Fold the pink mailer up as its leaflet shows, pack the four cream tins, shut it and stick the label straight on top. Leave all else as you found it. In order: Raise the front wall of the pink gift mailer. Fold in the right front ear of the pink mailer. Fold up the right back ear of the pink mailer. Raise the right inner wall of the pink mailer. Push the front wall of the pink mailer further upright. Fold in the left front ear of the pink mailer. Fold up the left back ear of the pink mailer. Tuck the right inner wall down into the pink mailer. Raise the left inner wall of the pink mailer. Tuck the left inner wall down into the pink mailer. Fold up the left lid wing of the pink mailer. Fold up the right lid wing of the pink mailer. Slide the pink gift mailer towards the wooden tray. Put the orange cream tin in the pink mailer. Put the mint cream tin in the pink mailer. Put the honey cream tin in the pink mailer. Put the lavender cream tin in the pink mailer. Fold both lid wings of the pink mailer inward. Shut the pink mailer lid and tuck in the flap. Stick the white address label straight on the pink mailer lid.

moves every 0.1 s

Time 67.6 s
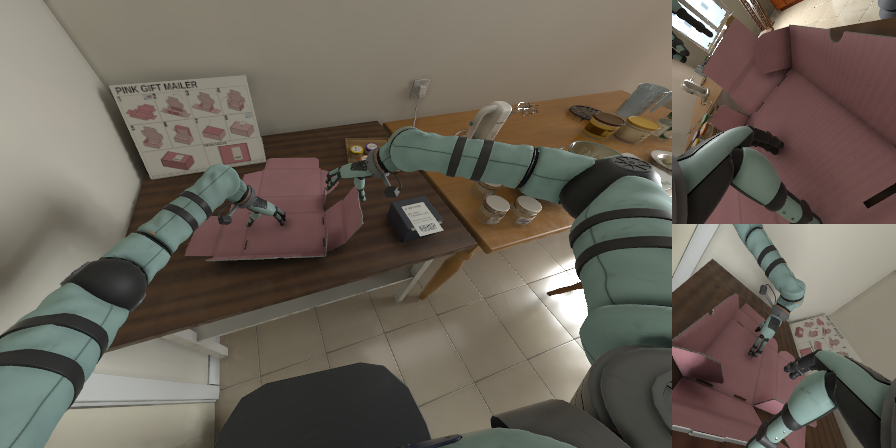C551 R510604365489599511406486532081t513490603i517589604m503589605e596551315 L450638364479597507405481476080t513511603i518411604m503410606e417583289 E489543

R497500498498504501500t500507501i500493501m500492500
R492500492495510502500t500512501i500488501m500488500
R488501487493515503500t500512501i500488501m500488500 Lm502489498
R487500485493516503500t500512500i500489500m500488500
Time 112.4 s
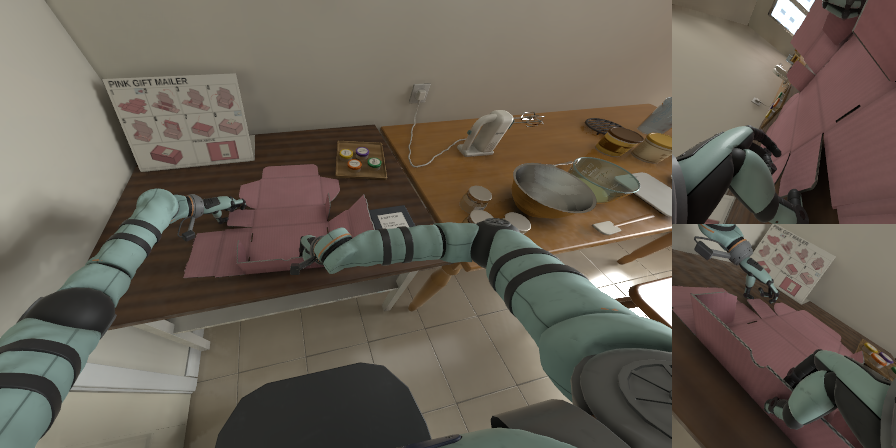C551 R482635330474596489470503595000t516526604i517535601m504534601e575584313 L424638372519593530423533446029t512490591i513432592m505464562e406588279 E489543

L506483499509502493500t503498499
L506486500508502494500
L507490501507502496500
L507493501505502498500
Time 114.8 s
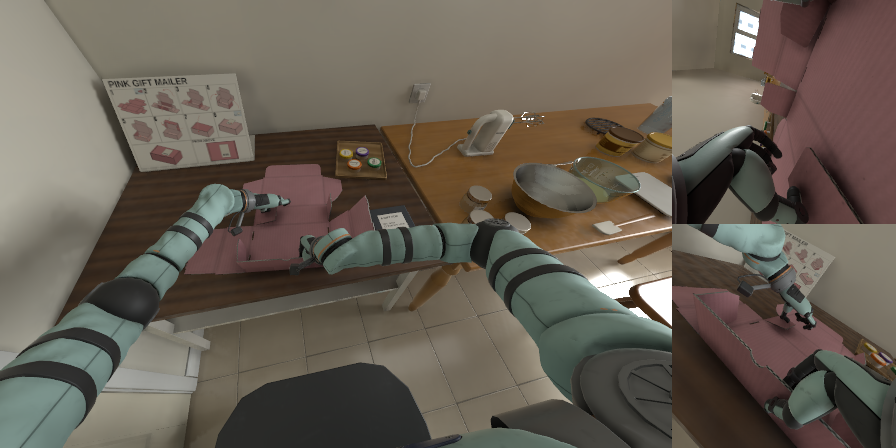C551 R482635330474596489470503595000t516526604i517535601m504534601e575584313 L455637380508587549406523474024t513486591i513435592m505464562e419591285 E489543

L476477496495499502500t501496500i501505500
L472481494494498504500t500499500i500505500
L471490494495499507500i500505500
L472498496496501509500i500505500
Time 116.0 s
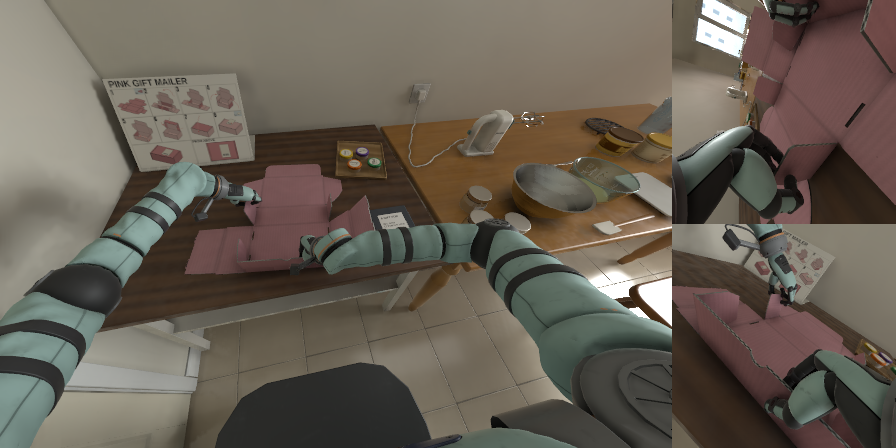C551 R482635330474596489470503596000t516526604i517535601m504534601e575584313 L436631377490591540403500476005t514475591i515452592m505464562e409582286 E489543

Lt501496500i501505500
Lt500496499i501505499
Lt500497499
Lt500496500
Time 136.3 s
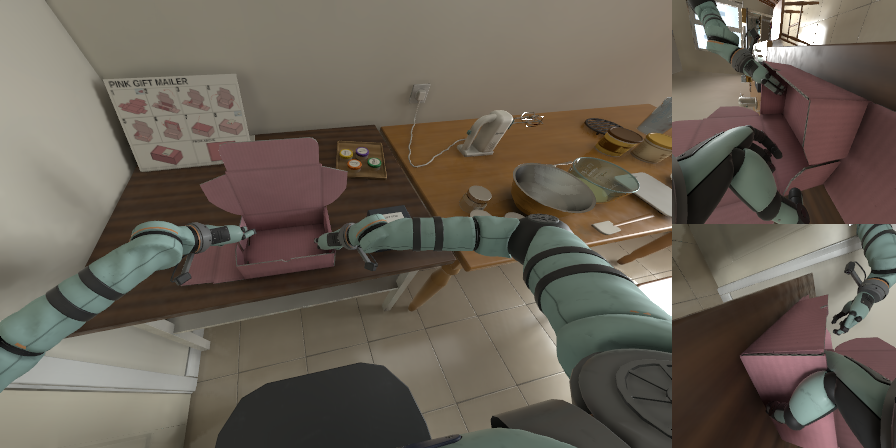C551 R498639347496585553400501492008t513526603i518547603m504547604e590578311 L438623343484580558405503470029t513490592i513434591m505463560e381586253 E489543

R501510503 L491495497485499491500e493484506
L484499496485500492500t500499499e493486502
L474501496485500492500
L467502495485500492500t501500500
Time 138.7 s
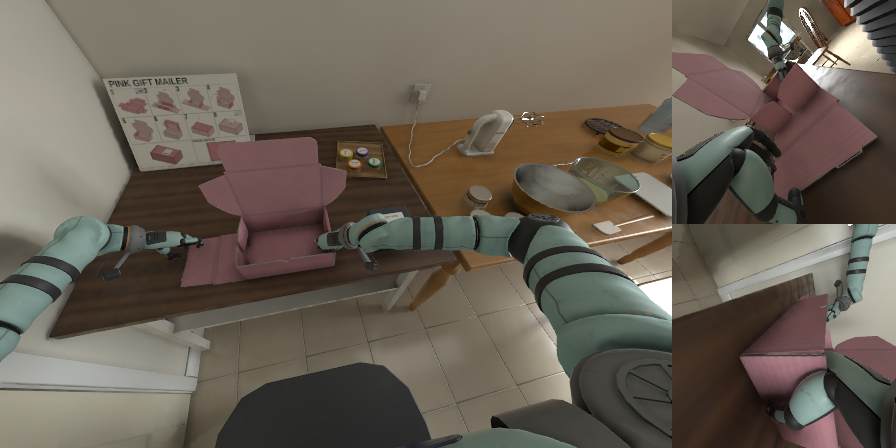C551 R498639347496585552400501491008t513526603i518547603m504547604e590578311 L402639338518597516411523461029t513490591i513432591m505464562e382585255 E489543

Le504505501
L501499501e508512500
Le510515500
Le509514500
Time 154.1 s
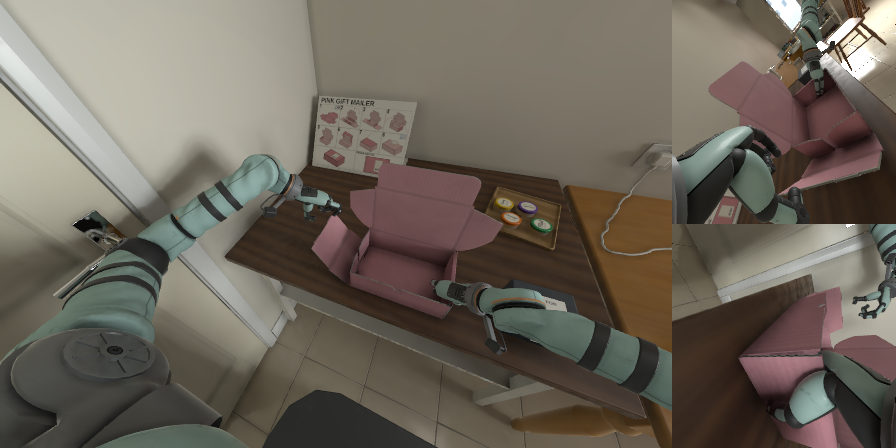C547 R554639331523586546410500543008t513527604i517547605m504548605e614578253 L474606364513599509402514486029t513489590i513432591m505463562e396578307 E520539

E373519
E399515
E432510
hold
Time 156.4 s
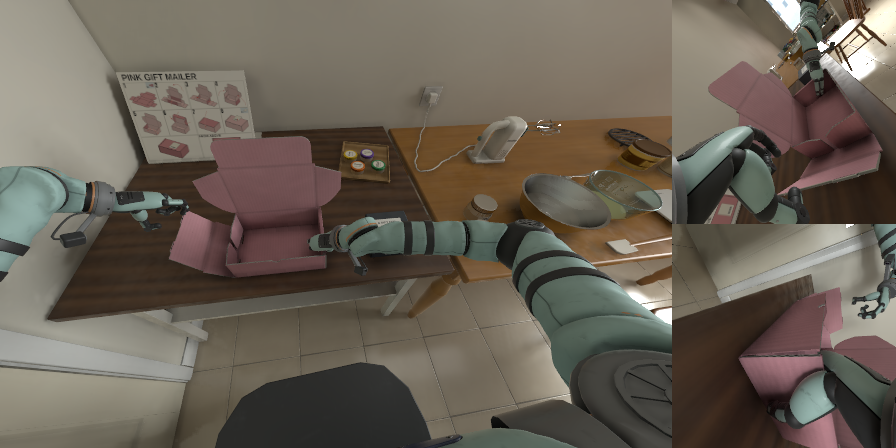C552 R493638344500586552400501499008t512527604i517547605m504548605e586582309 L407605339508599514418515444029t513489590i513432591m505463562e376577250 E489543

R497499498500502500500t500504499 L496498503500502500500 B500488509
R497499499500502500500 L497499504 B500490508
R497499498 L497499502500501500500 B500491507
R498499498 L498498501 B500493505
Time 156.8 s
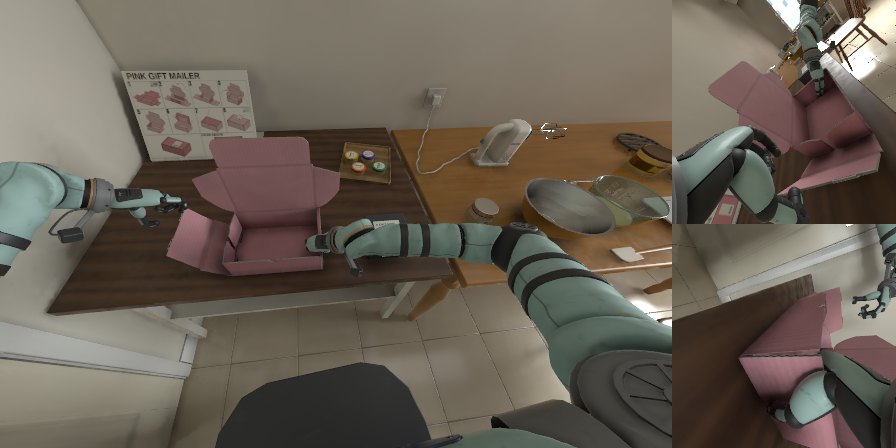C552 R492638343501586551400501501008t512527604i517547605m504548605e585583309 L406605340509599513417515446029t513489590i513432591m505463562e377577252 E489543

R499499499 L499498501500501500500 B499496504
hold
hold
hold
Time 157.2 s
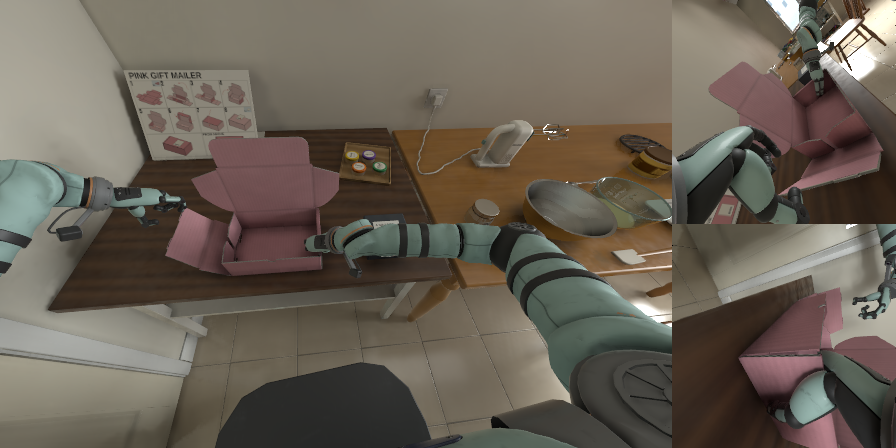C552 R492638343501586551400501501008t512527604i517547605m504548605e584583309 L405605341509599513416515447029t513489590i513432591m505463562e377577253 E489543

hold
hold
hold
Lt500502503i500498504m500500503
Lt501506509i501492510m499498516
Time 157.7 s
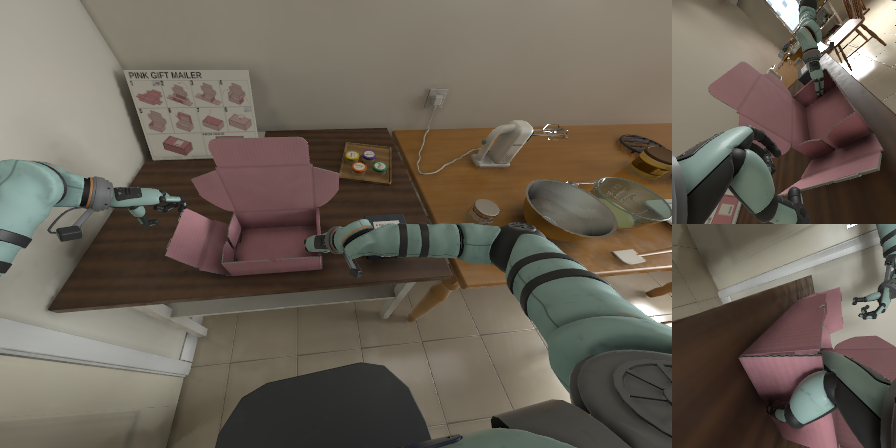C552 R492638343501586551400501501008t512527604i517547605m504548605e585583309 L405605341509599513416515447029t513489591i513432592m505464563e377577253 E489543

Lt501513513i502484513m498482535
Lt500518510i503482508m498460539
Lt500516505i504490504m499449528
Rt501504499 Lt500509501i504495500m500465510
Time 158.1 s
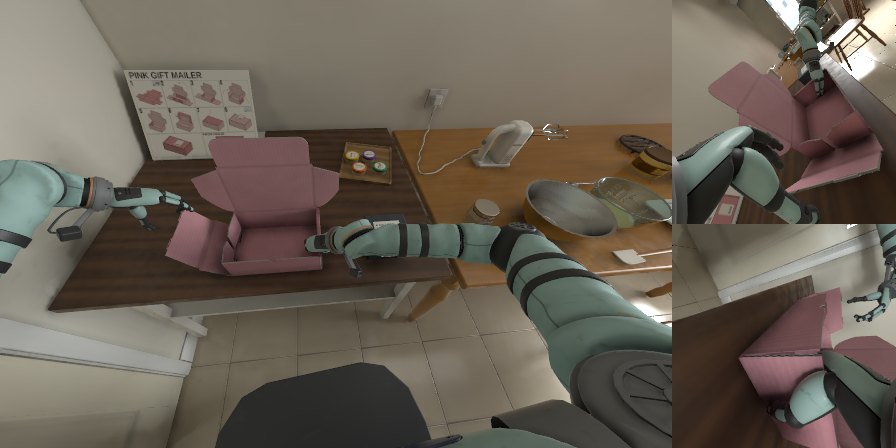C552 R492638343501586551400501501008t512527604i517547605m504548605e585583309 L405605341509599513416515447072t514507604i515412604m503431605e378577253 E489543

Lt499504499m500479500
Li501499500m500492499
hold
hold
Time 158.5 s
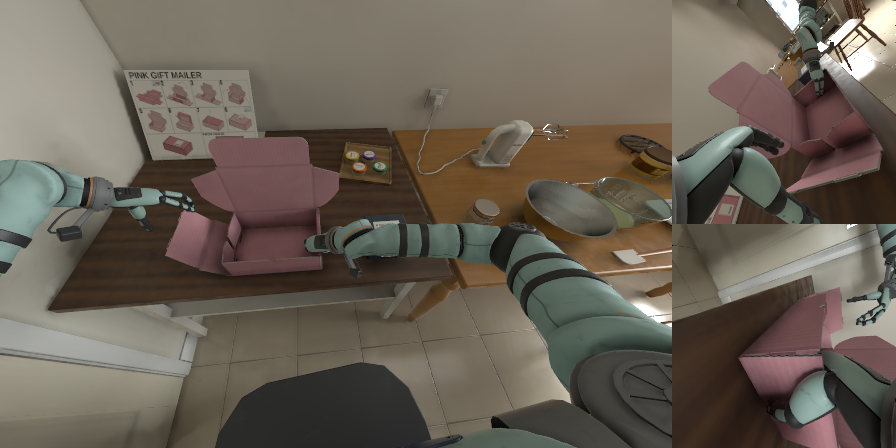C552 R492638343501586551400501501008t512527604i517547605m504548605e585583309 L405605341509599513416515447080t513510603i518411604m503411605e378577253 E489543

Rt500505499i500498499m500498499 L487506488497494498500t500495502i500502501m500502500
R501500499t501511497i500494498m500496498 L474513477494488497500t500490502i500507501m500508500
R500501499t502520493i500489495m500493497 L473514475494487496500t500493501i500508501m500502500
R500502499t503524490i499486494m500492496 L478514478495488496500t500489501i500503501m500501500
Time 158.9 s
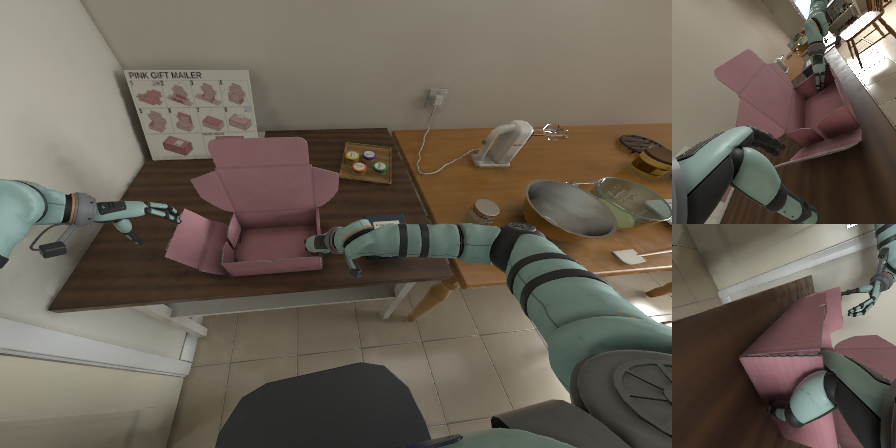C552 R492638344501586551400501501005t512528604i518545605m504547605e585584309 L397610333512599508425515435074t513503605i518417605m503415605e374577244 E489543

R501503499 L483514483495489496500t499500500m500502500
Rt504524489i499487494m501491496 L488512487496491496500t499498500i500504500m500504500
R501503500i500486493 L494511491496493497500i500503500m500505500
L498510495497494497500i500502499m500505500
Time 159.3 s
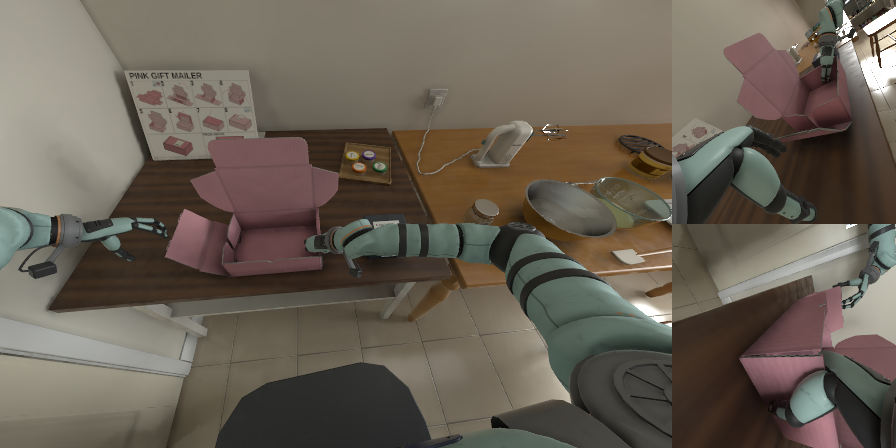C551 R492639344501586551400501501004t512529604i520544604m504547605e584583310 L391616328517598504436514424068t512500605i518420606m503418605e373578238 E489543

Ri497488494 L503510498498496497500t500501500i500500499m500500499
L508510500499497498500t501489501i500506501m500503500
L513507501500498498500t501500500i500501500m500501500
L516504501500499498500t500494500i500504500m500504500
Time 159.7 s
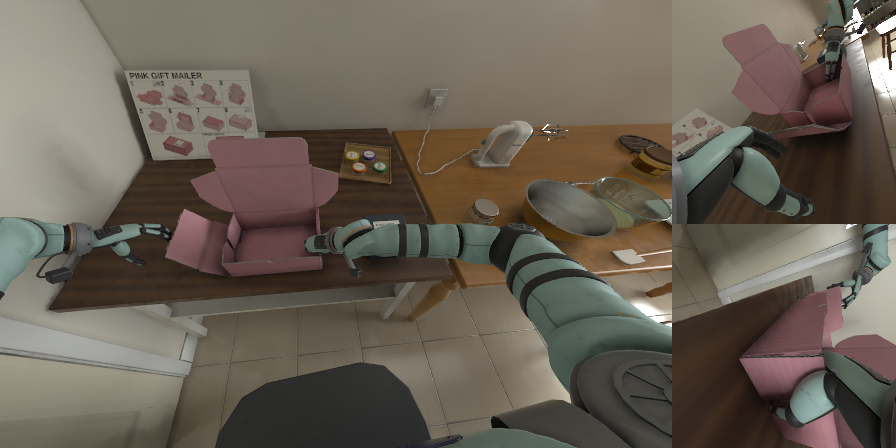C551 R491639344501586551400501501004t511529603i517545604m504546605e584584310 L394621327521598503441515421061t513495605i518423606m503421605e374581237 E489543

L519496501500500498500t500486499i500510500m500507500
L522488502501501498500t500504499i500499499m500501500
L525482503501501498500m500498500
L529480503502502497500
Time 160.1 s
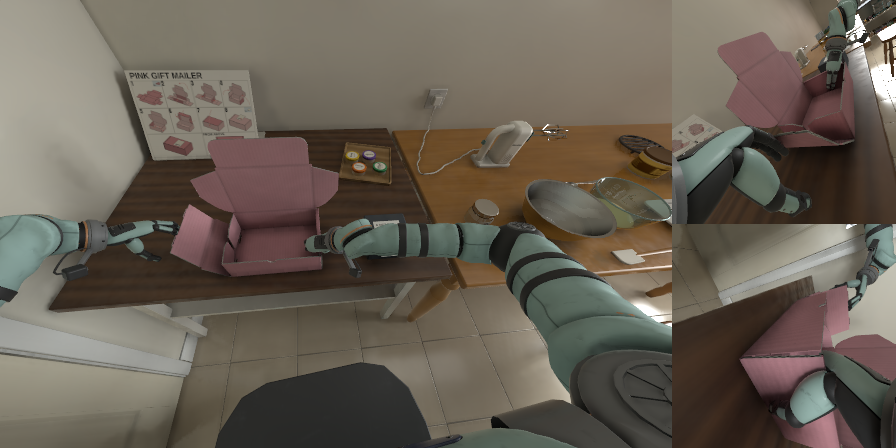C551 R492639344501586550400501501004t511529603i516545604m504546605e584583310 L403617328524597504441517421058t513495605i518425605m503423605e374581238 E489543

Rt506524489i500487494 L535483503503504495500
L539488504505507494500i500498500
L540494505508509495500
L539499505510509497500
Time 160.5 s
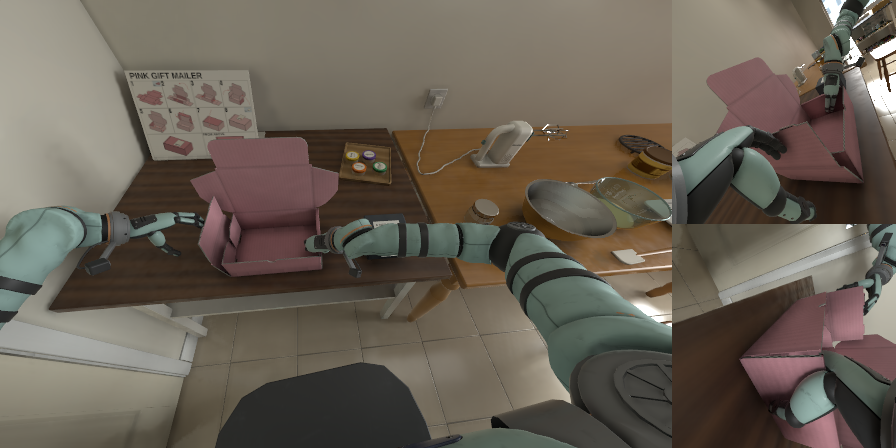C551 R491639344501586550400501501004t511529603i516545604m504546605e584583310 L419612331531595509435528429066t513500604i518422605m503421605e377584241 E489543

L533502504510507499500
L525504503509506500500
L518506503507505501500
L513508503506504502500
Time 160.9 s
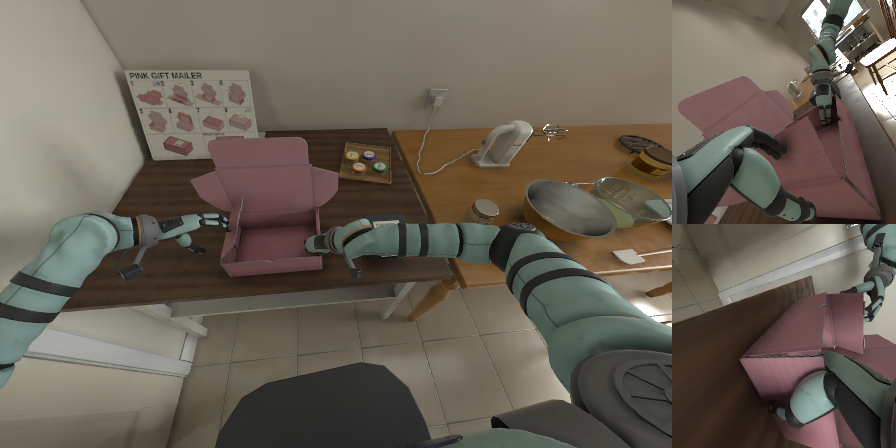C551 R491639344501586550400501501004t511529603i516545604m504546605e584583310 L431615333533593518429537440065t513500604i517423605m503421605e381591243 E489543

L512509504506504504500
L513511505506504505500i501497500
L514512505505504505500
L514512503505504506500t500496500i501503500m500503500
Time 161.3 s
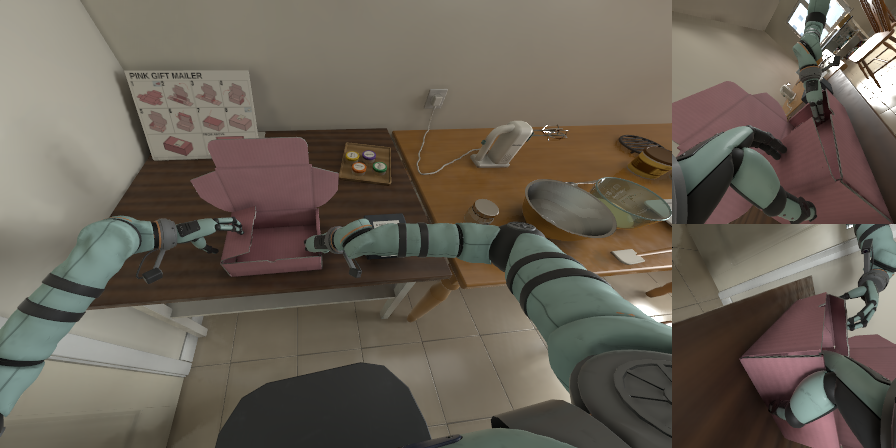C551 R491639344501586550400501501004t511529603i516545604m504546605e584583310 L436620335528593524423537448066t513500604i518421605m503421605e385595245 E489543

Rt507525489 L510511501505504508500t500494500i500505500m500505500
L504510499504504510500t500494500m500505500
L501509500503505511500t500499500i500506500m500505500
L500509502503505512500i500506500m500505500
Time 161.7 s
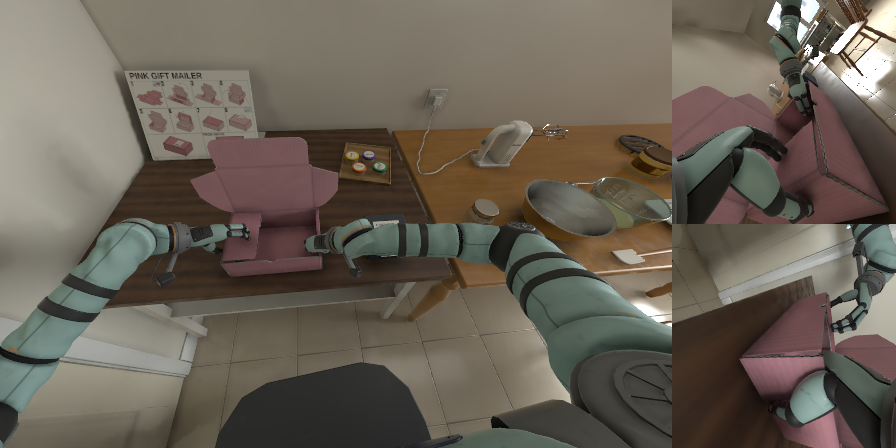C551 R491639344501586551400501501004t511529604i516545604m504546605e584583310 L438625335517594529415529455059t512496604i518424605m503425605e387596246 E489543

L499508506504506511500i500506500m500505500
L499508508505506510500i500506500m500505500
L499507509506506510500t500498500i500501500m500500501
L498507507506506510500t500491500i500504500m500501500
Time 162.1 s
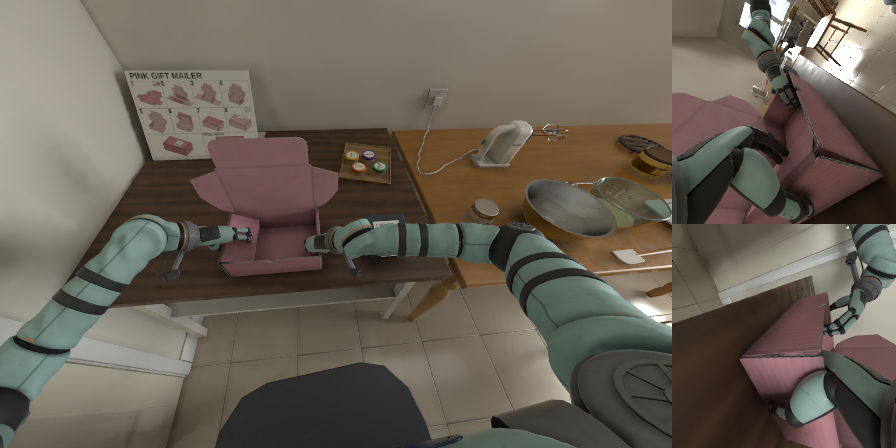C551 R491639344501586551400501501004t511529604i516545604m504546605e584583310 L437628339505593535408518465054t513497604i518430605m503430605e388596250 E489543

L498507502507506510500
L498507498508506509500t500491500i500506500m500503499
L499506497507506508500t500494500i500507500m500504500
L499505497506505507500t500495500m500504500
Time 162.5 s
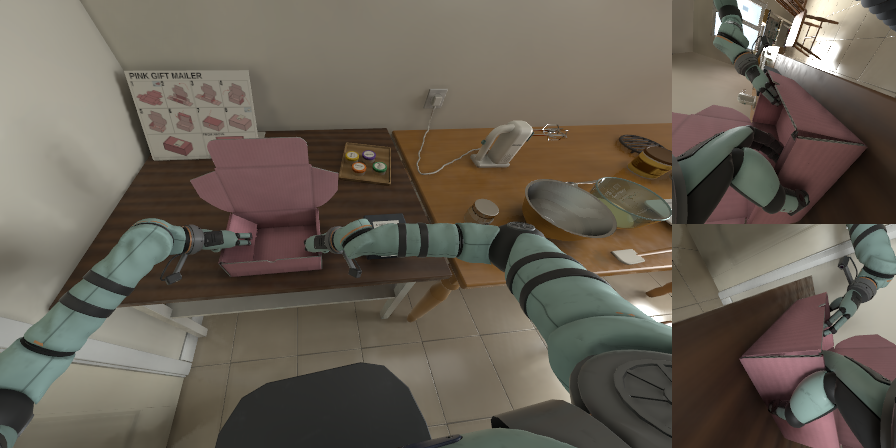C551 R491639344501586551400501501004t511529604i516545604m504546605e584583310 L436631339496589545403508476043t513488604i518432605m503432605e389597249 E489543

L498504497506504506500t501495500i500507500m500504500
L497504497505504506500t501495500m500503500
L497503497504504505500i500507500m500503500
L498501498503503504500t500496499i500507499m500503499
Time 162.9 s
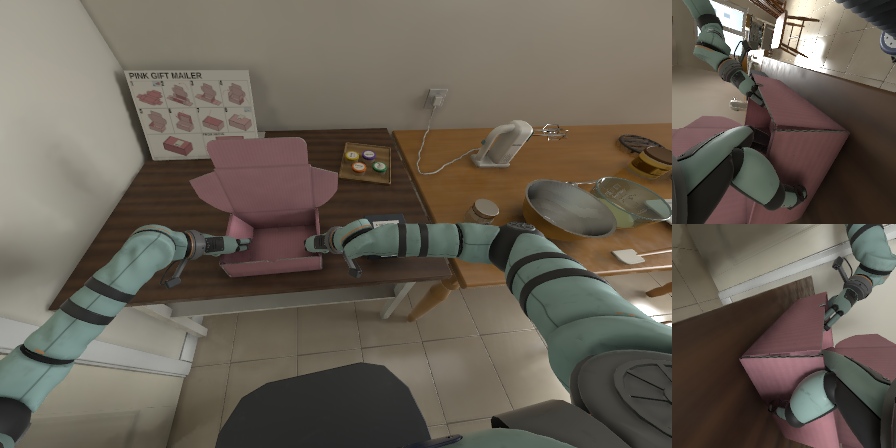C552 R491639344501586551400501501004t511529603i516545604m505546605e584583310 L435633338492585552402502482034t513483604i517435605m504436605e388598246 E489543

L499500499t500496499i500507499m500504499
Li500507499m500504500
Lt500497499
Lt500496499i500507499m500502500
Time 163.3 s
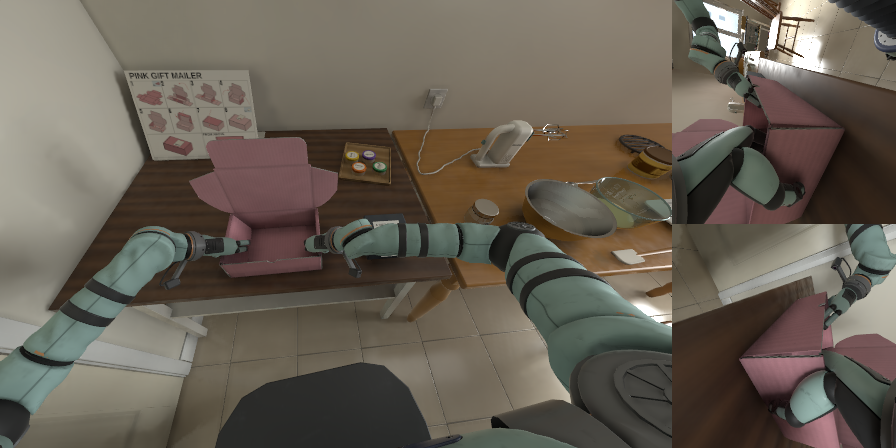C552 R491639344501586551400501501004t511529603i516545604m505546605e584583310 L434634338491584554401500483028t513480604i517438605m504440605e388598246 E489543

R500499500500500500500 Lt500494500i500508499m500503500
Lt500493500i500508499
Lt501492499i500508499m500503500
R501499499 Lt501489497i500509498m500504499
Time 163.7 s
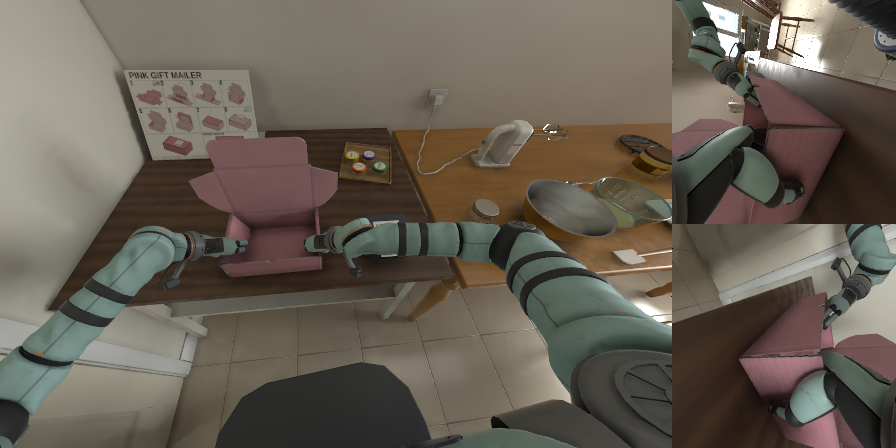C552 R491639343501587550400501500004t511529604i516545604m505546605e584583310 L434634338491584553401500483024t513479604i518442605m504443605e388598246 E489543

Lt501488497i500510498m500504499
Rt508525488m499491495 Lt501487497i500510498m500504499
Lt501486496m500503499
L500499500t502485496i499509498m500503500
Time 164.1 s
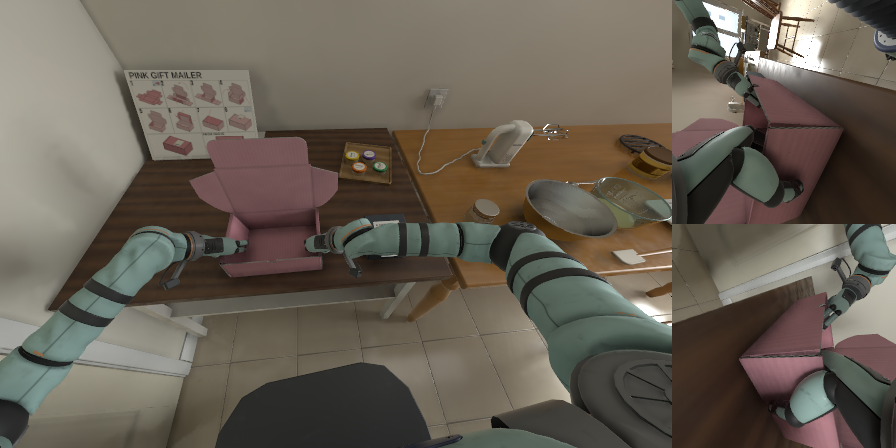C552 R491639343501587550400501501004t512529604i516545604m503546605e584583310 L434634338491584553401500483019t513477604i518445605m504446604e388598246 E489543

Rm501493497 L498500501t502483495i499510497m500504499
L497501501t502483495i499512497
L496502501t502482494i500513496m500506498
L496503501t502482494i500514496
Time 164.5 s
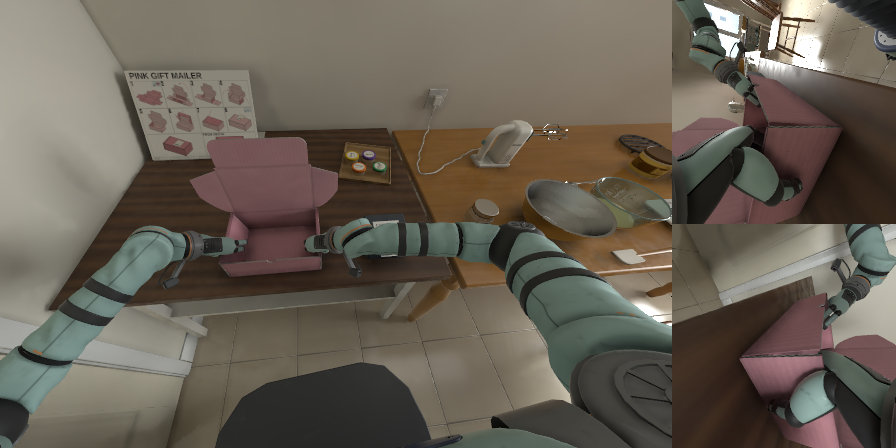C552 R491639343501587550400501501004t512529603i516545604m503547605e584583310 L433634339492584554401501484018t513475604i517444605m503445605e388598246 E489543

Rm500491496 L497505501t503481494i500516495m500507498
L497507501500500501500t503481493m500508498
L497509501t503479492i499517494m501508497
Rm501493496 L497509501i499518494
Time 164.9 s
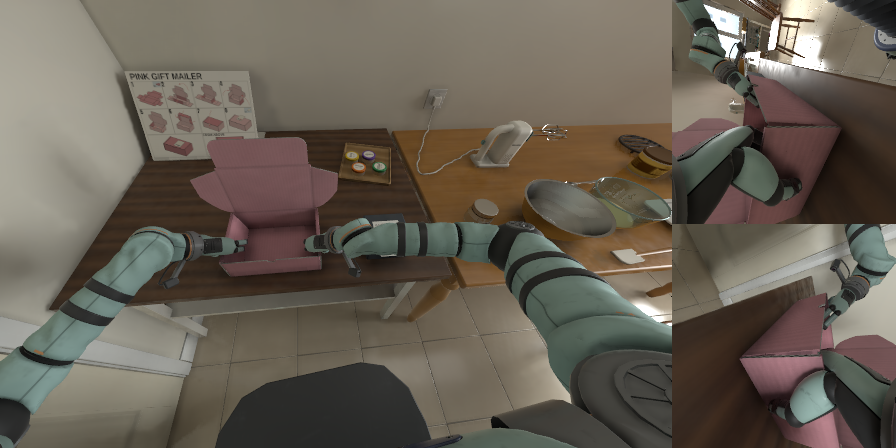C551 R491639344501587550400501501004t512529603i516545605m502547605e583583311 L433634339492584554401501484017t512475604i518444605m503445604e388599247 E489543

L497509501t503478491i499519493
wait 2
L497508501t504475490i500520493m500510497
L497507501t504474489i500521492
L497506501t504473488
Rt507524489 Lt505472488i501522492
L497505502
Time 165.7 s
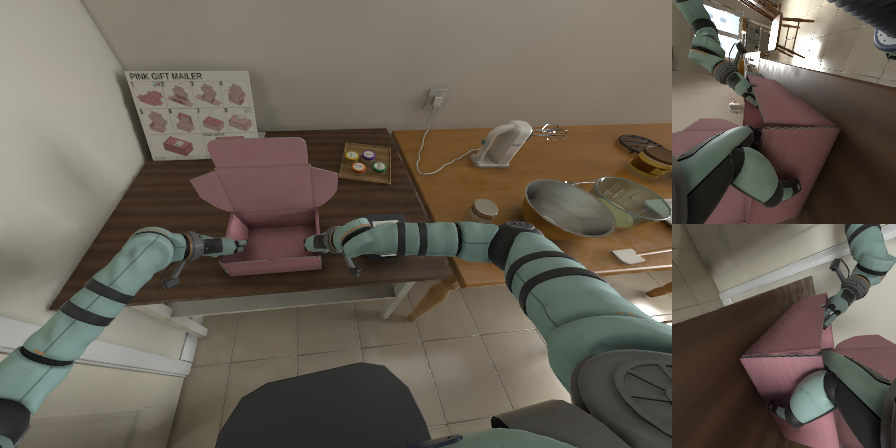C551 R491639344501587550400501501004t512529603i516545605m502547605e583583311 L433634339492584554401501484017t511474603i518444605m503445604e388599246 E489543

L497504502t505471486i501523491m501511496
Lt505470485i498524490m501511496
L497505500t504469485m501511496
L497505499t504468484m500511496
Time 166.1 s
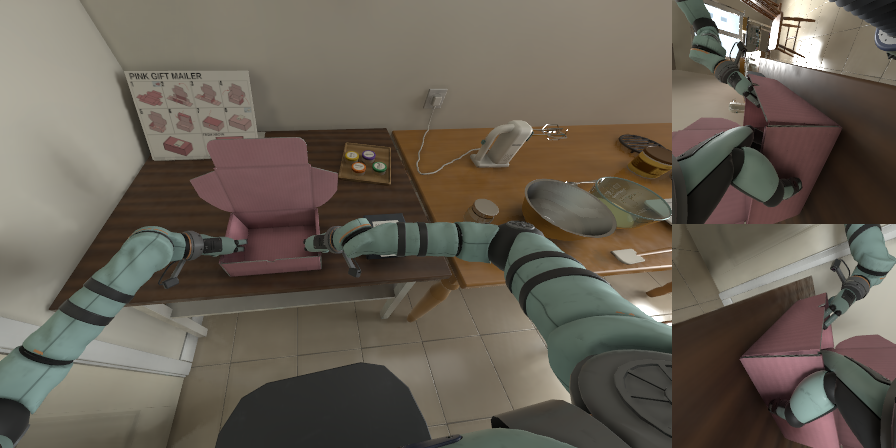C551 R491639344501587550400501501004t512529603i516545605m502547605e583583310 L433634339492584554401501484017t513474603i519444605m503445605e388598246 E489543

Lt504468484i497525489m500512495
Lt505467483i498526488m501513494
hold
hold
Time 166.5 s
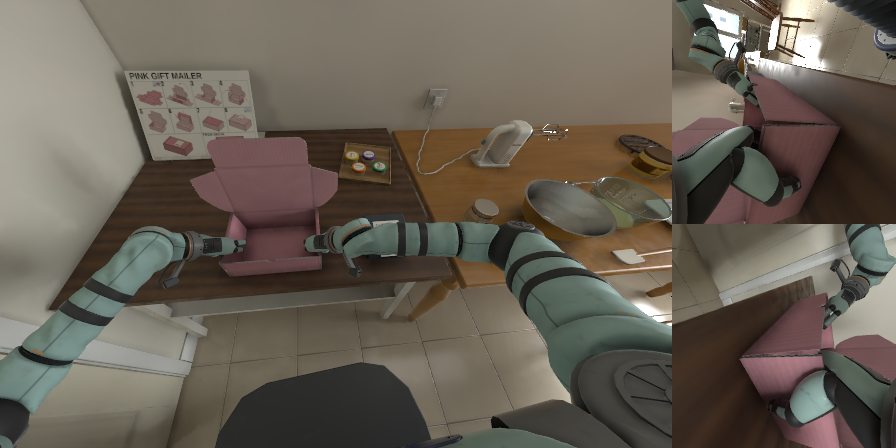C551 R491639344501587550400501501004t512529603i516545605m502547605e584583310 L433634339492584554401501484012t513473603i520448604m504448603e388598246 E489543

L498505500i497523490m500511496
L500506500t504472487i497517493m500507498
Rt506525489 L502505500t504478490i498511496
L501506500t505480491i499510496m500503499
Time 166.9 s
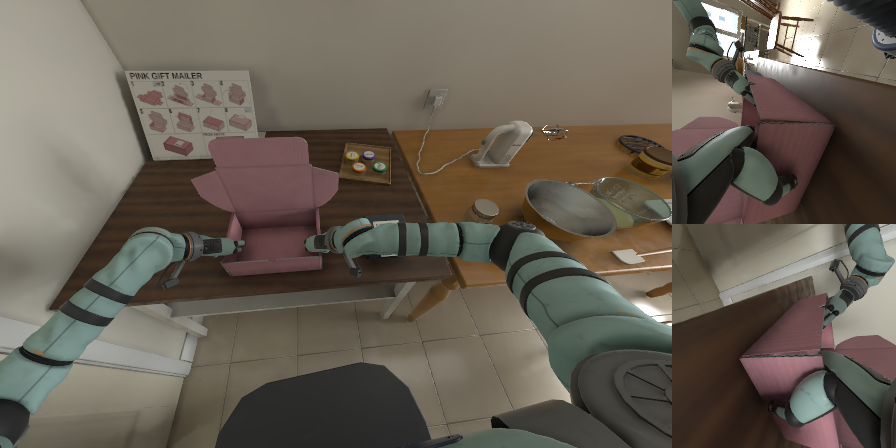C551 R491639344501587550400501501004t511529603i516545604m502547605e584583310 L432635339491584554401500484004t511468602i517453603m504451603e388599246 E489543

Lt505481492
Lt505482492i500510496
hold
Lt505483493i500509496m500503499
L501506501t505486495i499507498m500502500
L501509500t505491497i499503499m500500501
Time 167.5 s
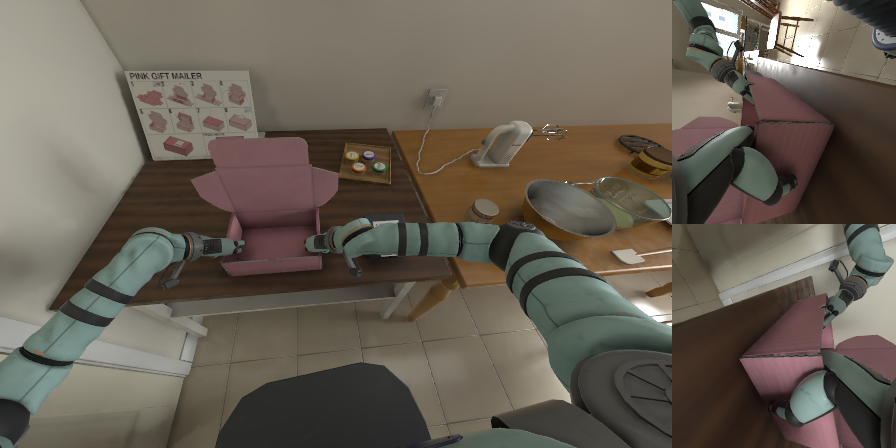C551 R491639344501587550400501501004t511529604i516545604m502547605e584583310 L432635339491584554401500484004t511469602i518453603m503451603e388599246 E489543

L501513500t504494499i499501500m500499501
L501512499t504496499i500500499m500499500
L500513499t502497499m500498500
L500514499t502498499
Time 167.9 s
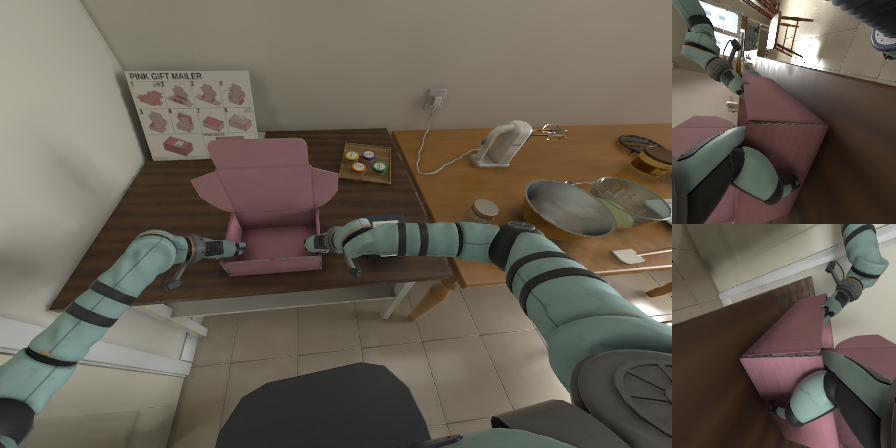C551 R491639344501587550400501501004t511529604i516545604m502547605e584583310 L432638339491584553401500483007t512471603i518452603m503450604e389599246 E489543

L500515499t502495499i500503500m500502500
L499516500502500500500t502495500
L498516500i500502501m500502501
Lt502495499
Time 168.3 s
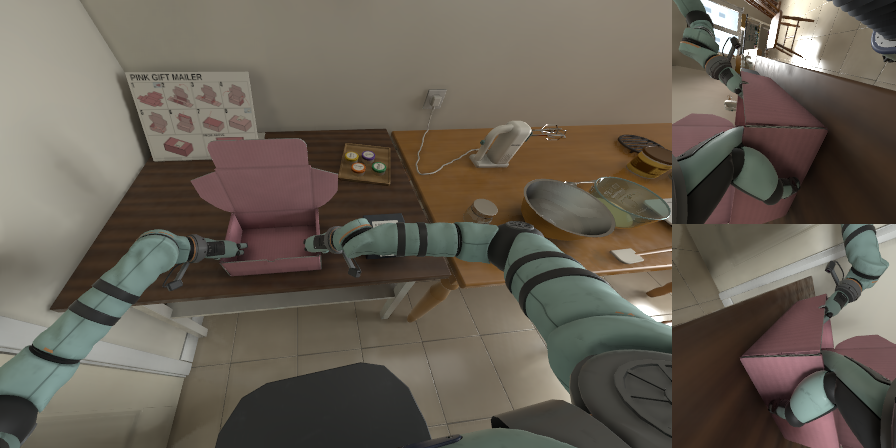C551 R491639344501587550400501501004t511529604i516545604m502547605e583583311 L432639340490586551402500482007t511473604i518454604m503451604e389600248 E489543

hold
L497513501
L497511501
L497507501i499500500
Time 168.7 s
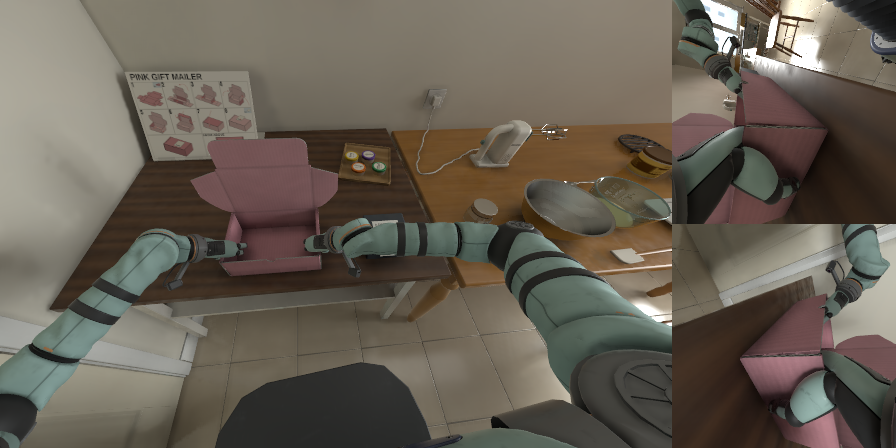C551 R491639344501587550400501501004t511529604i516545604m502547605e583583311 L432639339490586550402499482008t511472604i518454604m503451605e389599248 E489543

Rt505524489 L498503500
L498503500i500501500m500501500
hold
hold
